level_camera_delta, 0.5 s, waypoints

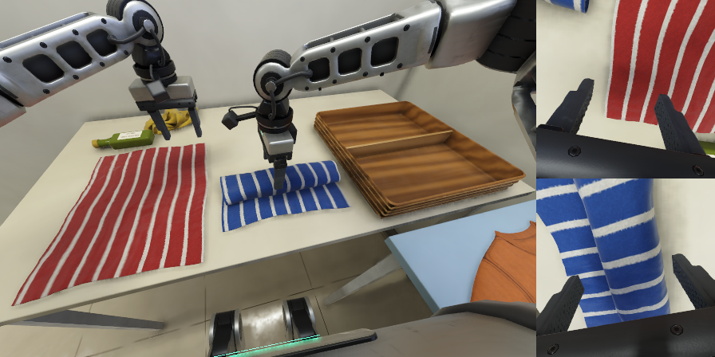R 11 314 310, 0 100 0, -24 0 97, 95. L -213 258 379, 0 100 0, -99 0 -16, 66. Base. Head -9 49. Camera 390, 0 75 66, 100 0 0

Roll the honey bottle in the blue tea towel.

R499508501500500499500 B500500500
